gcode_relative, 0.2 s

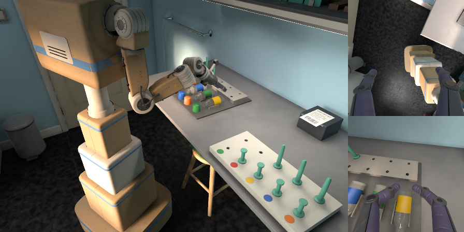R 398 -443 98, 68 -24 -70, -33 -94 1, 26, tips 0 -21 146, 0 21 147. L 272 215 200, 0 0 -100, 0 -100 0, 126, tips 0 75 146, 0 -74 147. Base. Camera -563 -919 671, 64 52 -57, 61 -79 -4

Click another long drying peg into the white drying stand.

T1 G91 G1 X37.4 Y30.6 Z-3.0 A0.2 B0.6 C2.9 S26.0
